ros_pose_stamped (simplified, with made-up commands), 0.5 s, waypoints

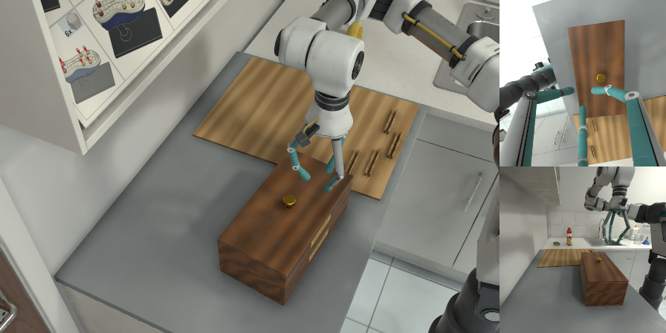R 379 -59 241, 0 0 -100, 61 -79 0, 41, tips 0 -27 200, 23 13 200, -23 13 200. Base. Camera 301 682 1087, 20 -64 -74, -96 -29 0
pose: {position: {x: 0.3794, y: -0.0592, z: 0.2411}, orientation: {x: 0.947, y: 0.320, z: 0.000, w: 0.000}}
gripper: {position: 0.0405}
thumb: {thumb_x: 0.0000, thumb_y: -0.0266, thumb_z: 0.1999}
index: {index_x: 0.0230, index_y: 0.0135, index_z: 0.1995}
middle: {middle_x: -0.0231, middle_y: 0.0135, middle_z: 0.1997}
base: {forward: 0.0000, left: 0.0000, turn_left: 0.000}

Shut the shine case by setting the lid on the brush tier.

finished: true
